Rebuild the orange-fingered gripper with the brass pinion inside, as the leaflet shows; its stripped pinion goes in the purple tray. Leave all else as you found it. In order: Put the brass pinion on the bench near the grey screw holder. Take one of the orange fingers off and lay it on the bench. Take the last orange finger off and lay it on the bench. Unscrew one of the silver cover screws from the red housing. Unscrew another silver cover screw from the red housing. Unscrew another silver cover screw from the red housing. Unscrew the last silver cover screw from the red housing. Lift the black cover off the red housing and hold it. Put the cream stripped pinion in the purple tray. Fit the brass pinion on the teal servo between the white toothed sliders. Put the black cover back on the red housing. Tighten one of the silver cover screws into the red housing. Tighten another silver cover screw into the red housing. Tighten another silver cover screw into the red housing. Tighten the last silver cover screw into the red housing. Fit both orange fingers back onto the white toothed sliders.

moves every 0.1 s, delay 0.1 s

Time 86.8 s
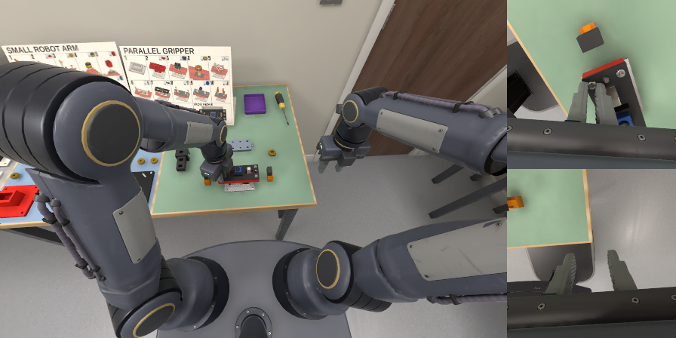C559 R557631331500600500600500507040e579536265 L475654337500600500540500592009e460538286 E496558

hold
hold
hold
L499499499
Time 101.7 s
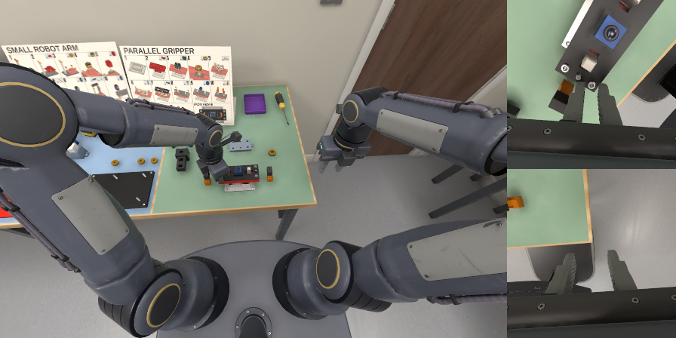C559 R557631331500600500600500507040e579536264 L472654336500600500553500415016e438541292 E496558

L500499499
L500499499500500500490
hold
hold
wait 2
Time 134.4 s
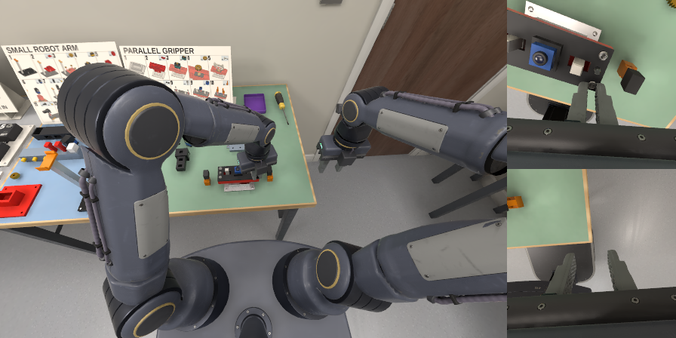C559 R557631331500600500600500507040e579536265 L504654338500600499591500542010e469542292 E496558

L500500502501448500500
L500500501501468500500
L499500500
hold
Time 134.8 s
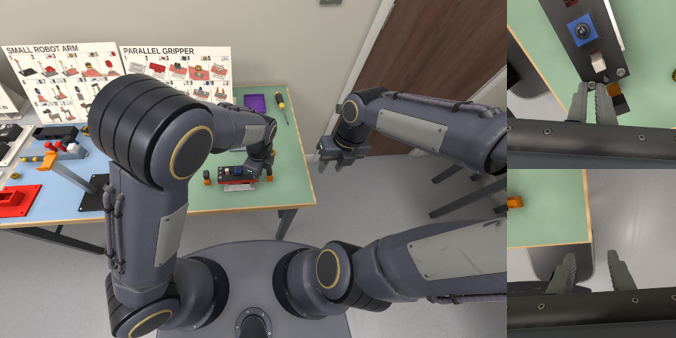C559 R557631331500600500600500507040e579536265 L505654339500600500541500591010e477543288 E496558

hold
L498500499500500500510
L498500499500500500506
hold
hold
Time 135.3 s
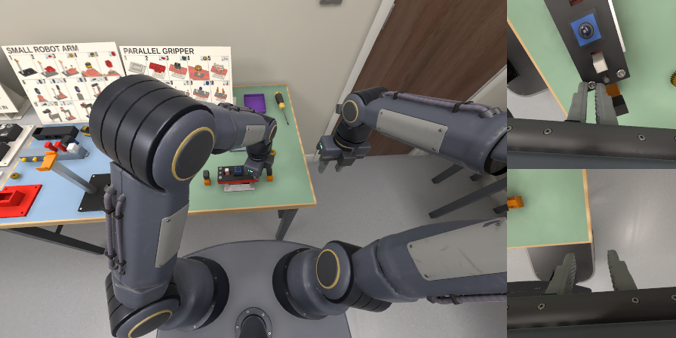C559 R557631331500600500600500507040e579536265 L505654339500600500539500592010e477543287 E496558

hold
hold
L500499499500506500500
L499499498500527500500
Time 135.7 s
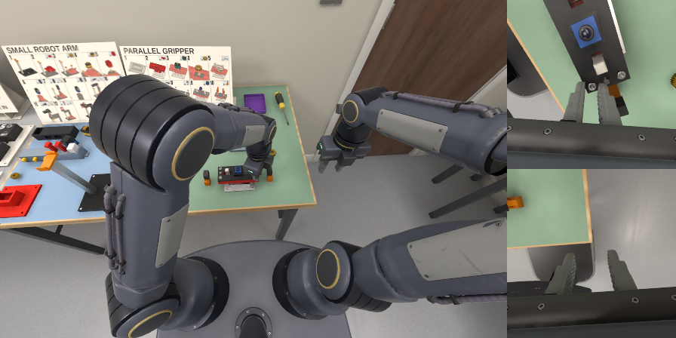C559 R557631331500600500600500507040e579536264 L505654339500600500540500592016e477543287 E496558

L498499497500548500500
L497499497500557500500
L497500498500558500500
L497500498500558500500
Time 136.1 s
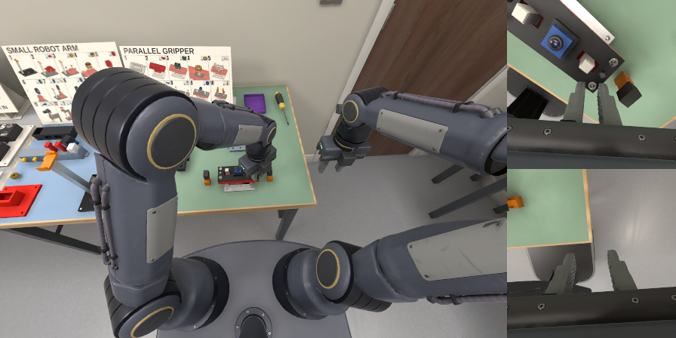C559 R557631331500600500600500507040e579536265 L505654338500600500584500554016e471542291 E496558

L496499499500559500500
L496499500500558500500
L496499500500559500500
L497500500500559500500
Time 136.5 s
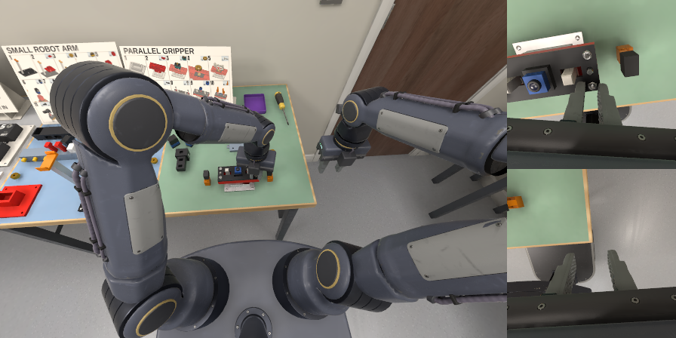C559 R557631331500600500600500507040e579536264 L503654338500600500596500472016e462543296 E496558

L497500501500552500500
L498499500500531500500
hold
hold
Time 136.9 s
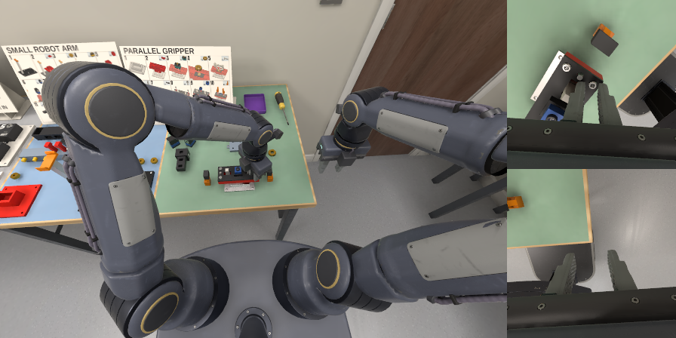C559 R557631331500600500600500507040e579536264 L502654339500600500555500416016e456545300 E496558

L500500499500500500500
hold
hold
L500499499500500500491
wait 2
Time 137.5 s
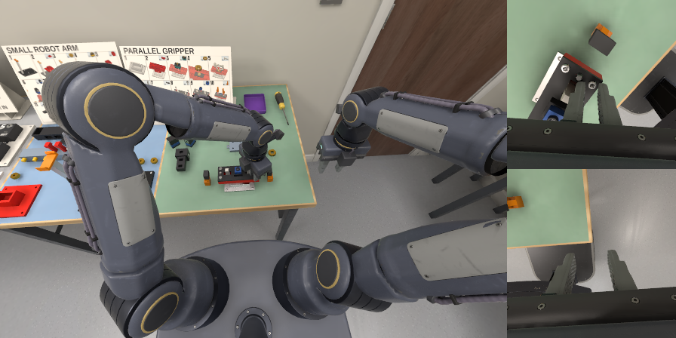C559 R557631330500600500600500507040e579536264 L503654338500600500553500415016e456545300 E496558

hold
L499500499500494499500
L500500498500473499500
L501500498500453500500
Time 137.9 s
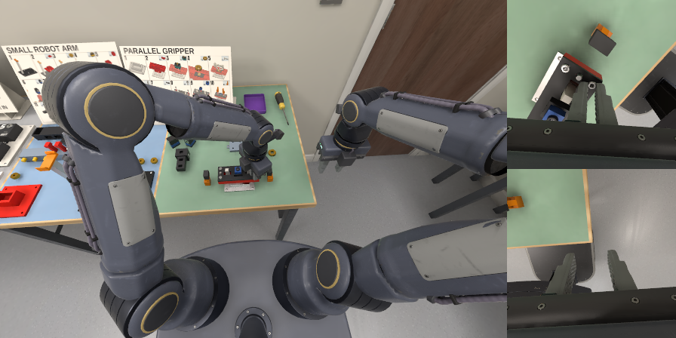C559 R557631330500600500600500507040e579536264 L503654338500600500556500417009e456545300 E496558

L502500498500444501500
L502500498500441500500
L502500499500441500500
L502500499500441500500
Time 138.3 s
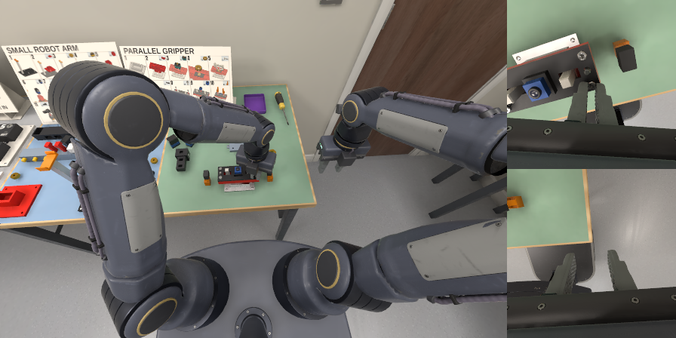C559 R557631331500600500600500507040e579536265 L504654338500600500598500479009e463543296 E496558

L502500500500441500500
L502500501501441500500
L501500501501442500500
L501500501500447500500
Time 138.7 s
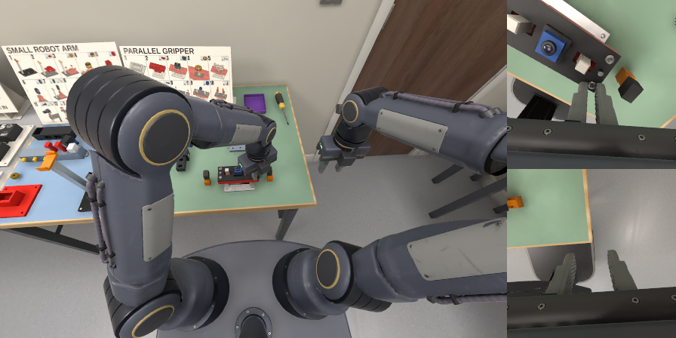C559 R557631331500600500600500507040e579536265 L505654338500600500585500552009e472542291 E496558

L500500501500468500500
hold
hold
L499500499500500500507
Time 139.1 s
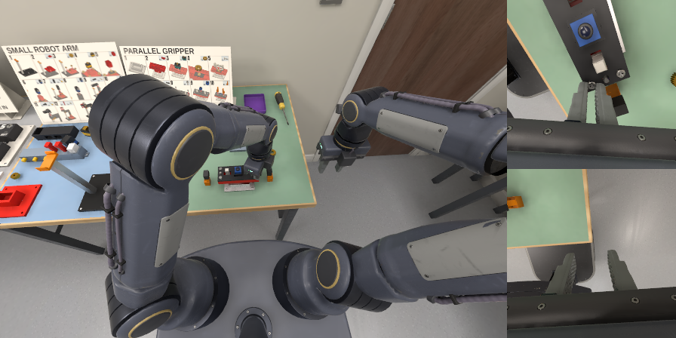C559 R557631331500600500600500507040e579536265 L505654339500600500540500592009e477543288 E496558

hold
hold
hold
hold
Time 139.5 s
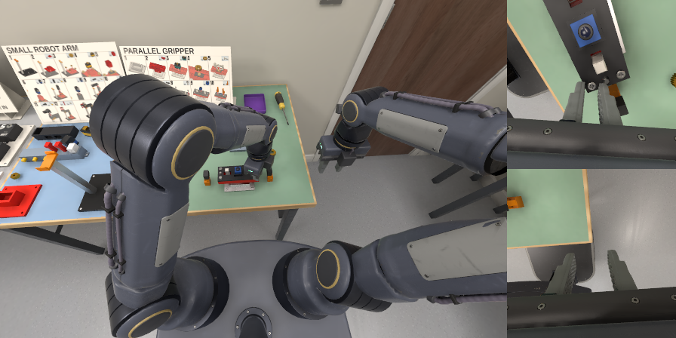C559 R557631331500600500600500507040e579536265 L505654339500600500540500592016e477543288 E496558

L499499498500516500500
L498499498500539500500
L497499498500554500500
L497499497500558499500
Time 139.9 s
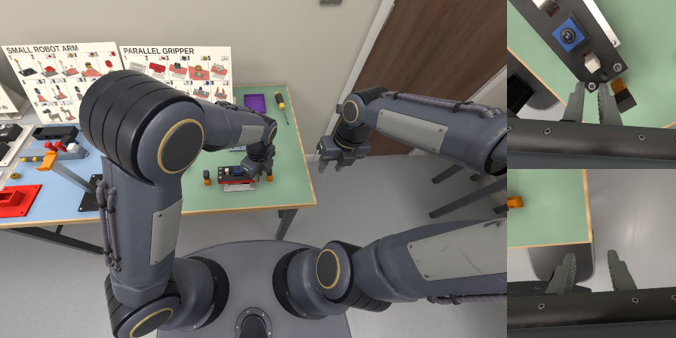C559 R557631331500600500600500507040e579536265 L505654338500600500570500571016e474543289 E496558

L497499498500559499500
L496499499500558500500
L496500499500558500500
L496500500500559500500
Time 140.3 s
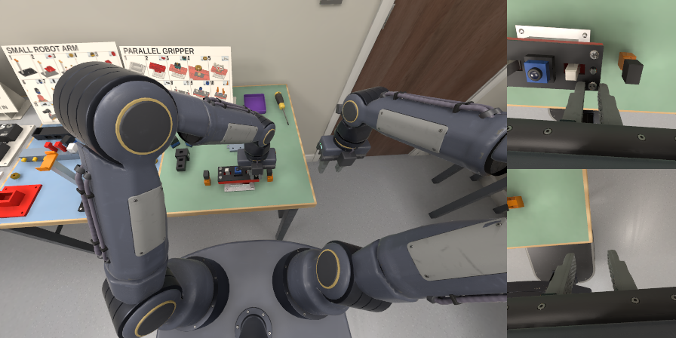C559 R557631331500600500600500507040e579536264 L504654338500600500600500492016e465543294 E496558

L497499500500557500500
L498499501500558500500
L498499501500544500500
L498500500500521500500
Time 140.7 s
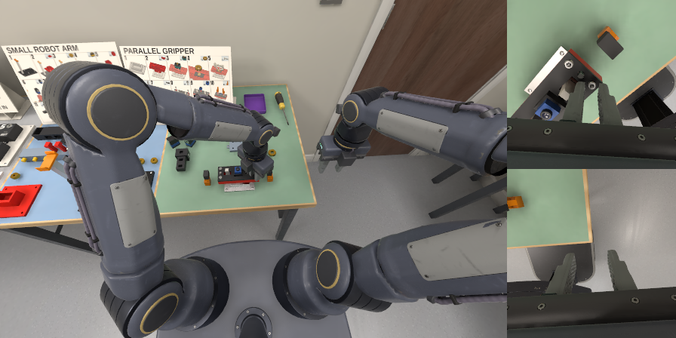C559 R557631331500600500600500507040e579536264 L503654338500600500561500421016e457545300 E496558

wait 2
L500499499500499500490
hold
L499500499
L499500499
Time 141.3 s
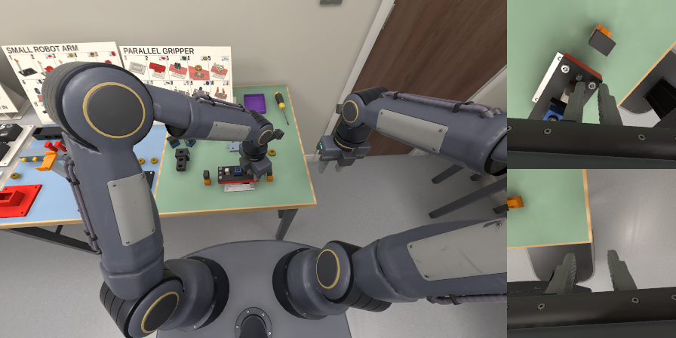C559 R557631330500600500600500507040e579536264 L503654338500600500554500416016e456545301 E496558

hold
hold
hold
L500499499501485500500
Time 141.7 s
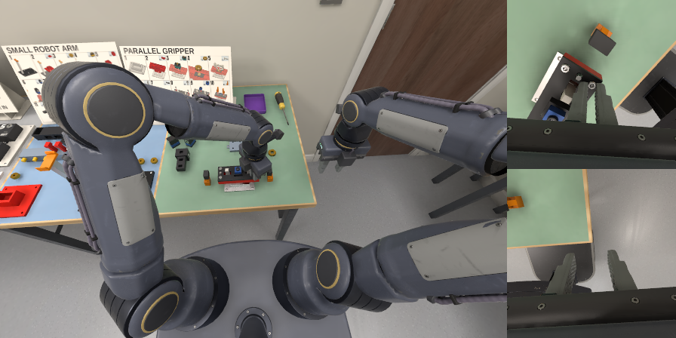C559 R557631331500600500600500507040e579536264 L503654338500600500554500416009e455545301 E496558

L501499498501462500500
L502499498500447500500
L502499498500442500500
L502499499500442500500
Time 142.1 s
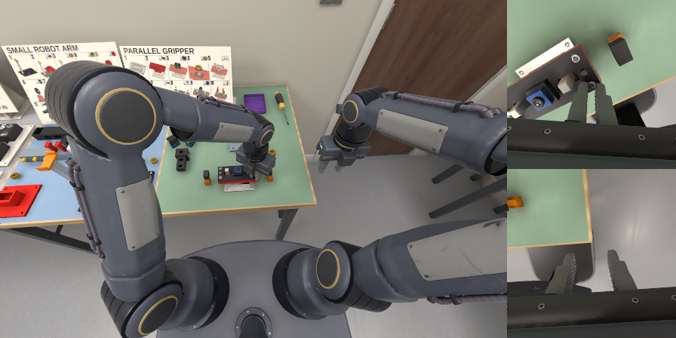C559 R557631331500600500600500507040e579536265 L503654338500600500591500459009e460544298 E496558

L502499499501442500500
L502499500501442500500
L502499501500442500500
L501499501500441500500
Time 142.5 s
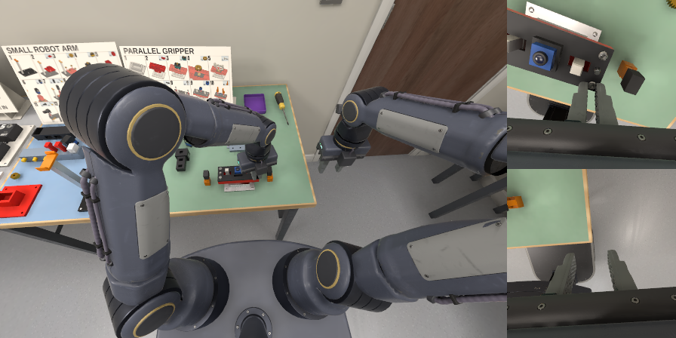C559 R557631331500600500600500507040e579536265 L504654338500600500591500542009e468543293 E496558

L501499502501441500500
L500499501501456500500
L499499500501480500500
hold
